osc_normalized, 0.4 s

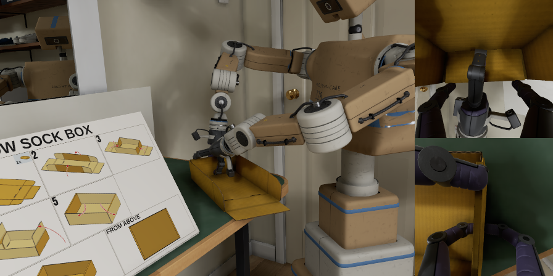R 444 -111 2, 16 11 -98, 15 -98 -9, 3, tips 0 -13 130, 0 7 128. L 442 -102 72, 13 -91 -39, 99 14 0, 106, tips 0 61 146, 0 -61 147. Base. Camera 660 1043 379, -17 -96 -21, -98 18 -6

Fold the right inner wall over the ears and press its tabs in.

[0.003, -0.001, -0.002, 0.000, 0.000, 0.000, 0.98, 0.000, 0.007, 0.001, 0.000, 0.007, 0.007, 0.004, -0.011, 0.055, 0.000, 0.000, 0.000, -0.60, 0.000, 0.000, 0.000, 0.000, 0.006, -0.005, 0.000, 0.000, 0.000]
